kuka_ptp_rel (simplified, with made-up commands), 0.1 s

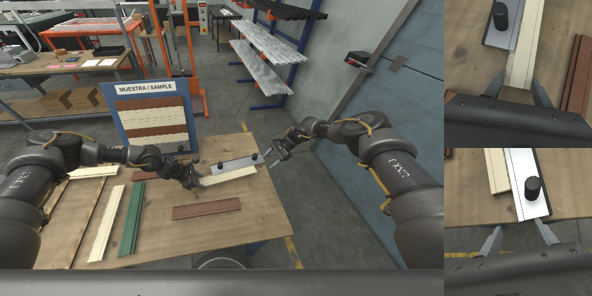R joints 82 24 -136 50 -24 52 -144, 612 -256 18, -15 52 -84, 96 28 1, 68. L joints 75 34 -115 103 -25 -12 -106, 489 99 17, 16 -54 -83, -96 -29 0, 55. Torso joints 824. Base. Head 0 49. Camera 128 0 677, 66 0 -75, 0 -100 0

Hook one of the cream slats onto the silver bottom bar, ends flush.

R: PTP_REL {A1 0.03, A2 0.03, A3 0.01, A4 0.08, A5 -0.01, A6 -0.05, A7 0.00}
L: PTP_REL {A1 -0.10, A2 -1.36, A3 0.39, A4 -0.82, A5 -0.39, A6 -0.19, A7 0.69}
L: GRIP(45.0)
